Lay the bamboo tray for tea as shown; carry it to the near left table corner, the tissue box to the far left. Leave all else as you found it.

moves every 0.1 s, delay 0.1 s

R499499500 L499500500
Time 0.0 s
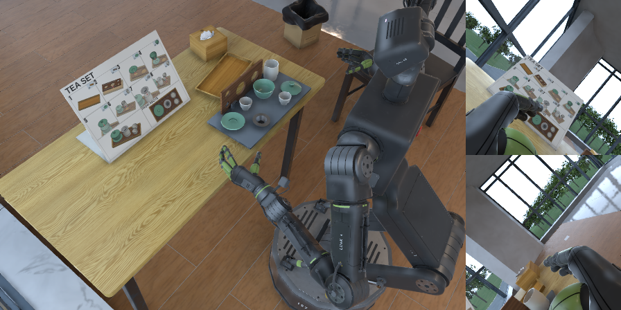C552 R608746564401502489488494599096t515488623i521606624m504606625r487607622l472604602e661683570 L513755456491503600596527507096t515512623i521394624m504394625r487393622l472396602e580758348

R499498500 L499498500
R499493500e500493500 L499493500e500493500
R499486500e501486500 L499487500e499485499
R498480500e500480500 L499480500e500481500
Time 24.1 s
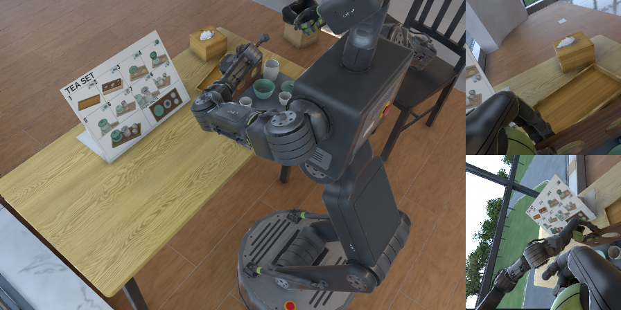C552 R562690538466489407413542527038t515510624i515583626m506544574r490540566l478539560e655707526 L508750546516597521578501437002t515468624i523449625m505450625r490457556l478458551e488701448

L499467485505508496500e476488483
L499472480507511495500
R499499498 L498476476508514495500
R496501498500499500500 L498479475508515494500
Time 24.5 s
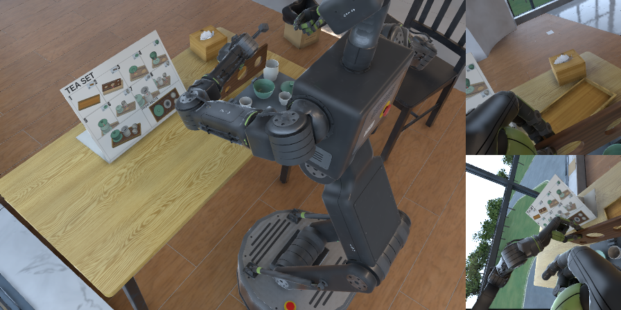C552 R562690538466489407413542527038t515510624i515583626m506544574r490540566l478539560e655707526 L508736540523594525569502428002t515468624i523449625m505450625r490457556l478458551e478695441

R491504498500498500500 L499480475508516494500
R482508499500495500500 L499480476509515494500
R473513499500492500500 L498479476509515494500
R465516499501491500500 L498479476508515494500
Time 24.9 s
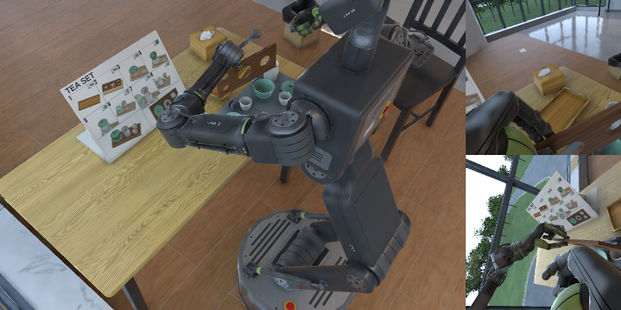C552 R558692537470488405412542523038t515510624i515583626m506544574r490540566l478539560e652706529 L508727530537588530552508415002t515468624i523449625m505450625r490457556l478458551e468695425

R460518499501490500500 L498478476508515494500t501480493i498511495e485489469
R459519499500489500500 L499476476509515494500e486486470
R459519498500489500500 L499475476508515494500
R462518494501490500500 L499476478507514494500
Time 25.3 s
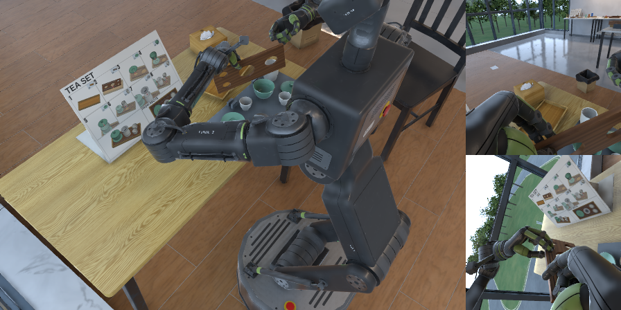C552 R542700537485488402410542509038t515510624i515583626m506544574r490540566l478539560e635708541 L508717520550581531532516407002t515468624i524450625m505450625r490457556l478458551e462691411

R467516490501492500500 L499478481507512495500
R477512484501494500500 L500483486505508497500
R487508481501496500500 L500489491503505498500
R495504483 L501494495
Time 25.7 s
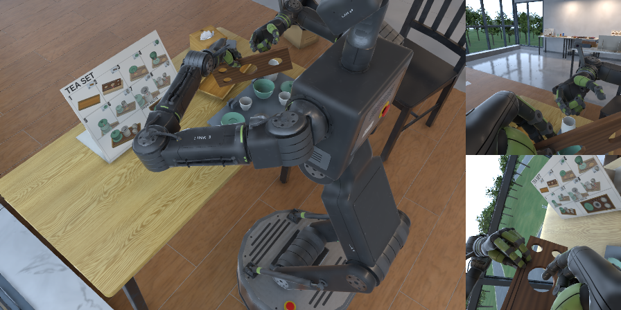C552 R528708533498488401409542497038t515510624i515583626m506544574r490540566l478539560e617715543 L508709512560574529517523404002t514468624i525451625m505450625r490457556l478458551e459687402

R499501486
R501499492
L500499499500500499500
hold
